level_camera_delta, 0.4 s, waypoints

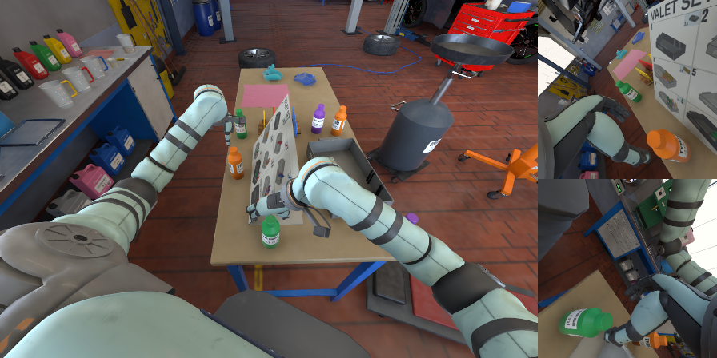R -2 452 263, 0 97 26, -100 0 0, 60, tips 13 3 104, 18 76 105, 3 76 105. L -142 444 583, 0 100 0, 4 0 -100, 59, tips 13 -3 105, 18 -75 105, 4 -75 105. Base. Head 25 48. Camera 1500, -1 76 65, 100 1 0

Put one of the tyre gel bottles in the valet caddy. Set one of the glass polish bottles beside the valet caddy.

R501512504500500500494t500505500i500497500m500498500 L502513498500500500494t500496500i500504500m500502500
